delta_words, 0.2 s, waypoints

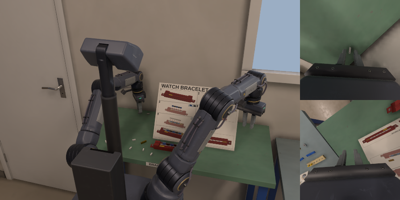R 422 706 1072, 0 100 0, -76 0 66, 23. L -91 857 1502, 5 100 1, -28 0 96, 23. Base. Camera 887, -2 47 88, 100 3 0

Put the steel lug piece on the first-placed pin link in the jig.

R right 0 ccw 1 L left 1 down 8 near 1 tipaway 0 B500500500
